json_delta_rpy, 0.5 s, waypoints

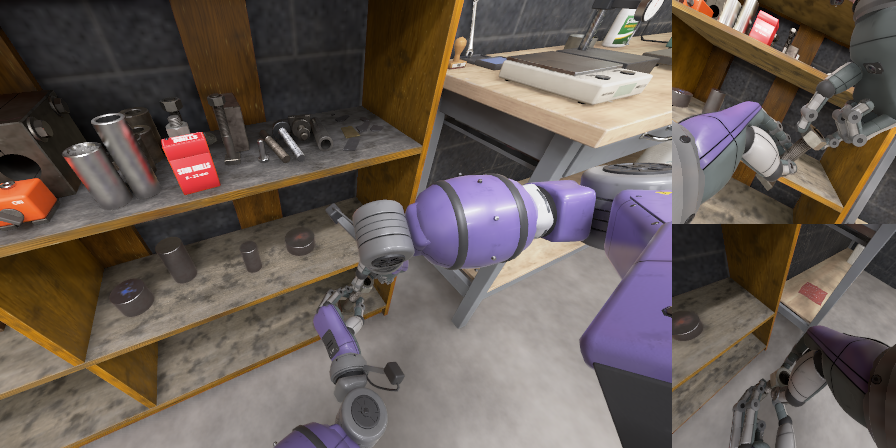R 445 -290 634, 20 27 -94, 11 -96 -25, 17, tips 15 24 124, 15 66 125, 7 45 62, -10 43 56. L 460 -267 585, 48 -81 -33, -86 -37 -35, 13, tips 15 -26 125, 24 -54 125, 7 -54 125, -11 -44 55. Head -36 42. Camera 215 -49 1083, 60 -44 -67, -59 -81 0

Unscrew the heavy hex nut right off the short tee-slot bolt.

{"right": {"position": {"x": 0.0, "y": -0.4, "z": 0.3}, "rotation": {"roll": -1.1, "pitch": -1.6, "yaw": 5.3}, "grip": 0.02, "thumb": {"thumb_x": -0.3, "thumb_y": 12.0, "thumb_z": -2.4}, "index": {"index_x": 1.6, "index_y": -10.9, "index_z": -2.9}, "middle": {"middle_x": 0.0, "middle_y": 0.0, "middle_z": -0.1}, "ring": {"ring_x": 0.0, "ring_y": 0.0, "ring_z": -0.1}}, "left": {"position": {"x": -0.1, "y": 0.4, "z": 0.6}, "rotation": {"roll": -0.4, "pitch": 0.1, "yaw": 0.2}, "grip": 0.00, "thumb": {"thumb_x": 6.3, "thumb_y": -28.9, "thumb_z": -10.0}, "index": {"index_x": -3.4, "index_y": 14.5, "index_z": -6.0}, "middle": {"middle_x": -1.8, "middle_y": 10.7, "middle_z": -5.7}, "ring": {"ring_x": 0.0, "ring_y": -0.1, "ring_z": 0.0}}}
